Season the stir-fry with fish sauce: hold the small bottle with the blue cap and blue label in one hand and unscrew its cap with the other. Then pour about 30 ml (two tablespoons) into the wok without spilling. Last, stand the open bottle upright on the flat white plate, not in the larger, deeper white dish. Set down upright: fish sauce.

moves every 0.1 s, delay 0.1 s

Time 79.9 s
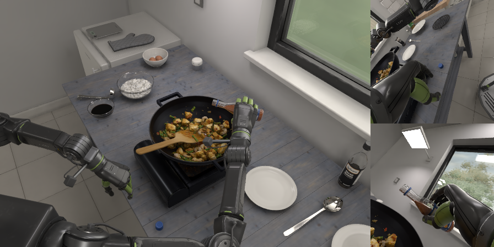C545 R546675444518547587515412544038t518515625i521568626m503566626r488565621l472559609e514686320 L441711380500600500402500522030t515484624i515422625m507456574r490460566l479461559e345665411

hold
hold
R497496498499500499500
R497495498499500497500
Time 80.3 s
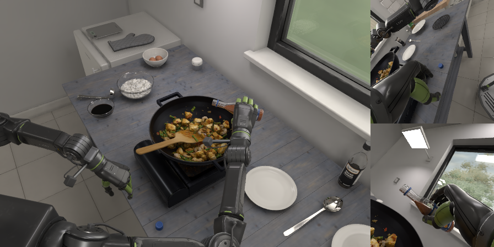C545 R546675444518547587515412545038t518515625i521568626m503566626r488565621l472559609e514685320 L441711380500600500402500522030t515484624i515422625m507456574r490460566l479461559e345665411

R498494499500500496500
R498494499499500496500
R498494498499500496500
R498495498499500496500
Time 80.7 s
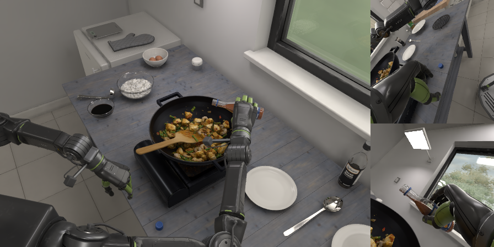C545 R546673444520547586511412546038t518515625i521568626m503566626r488565621l472559609e515683319 L441711380500600500402500522030t515484624i515422625m507456574r490460566l479461559e345665411

hold
R498497499500500498500
R497497499
hold
